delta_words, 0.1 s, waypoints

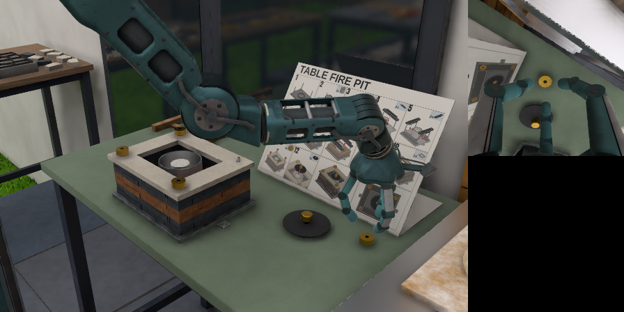R 264 538 820, 0 100 -1, -73 -1 -68, 48, tips 0 -32 153, 28 16 152, -28 16 153. Base. Camera 603, -1 44 90, 100 2 0

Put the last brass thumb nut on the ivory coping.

R right 0 close 1t500501500i499500500m500500500 B500500500
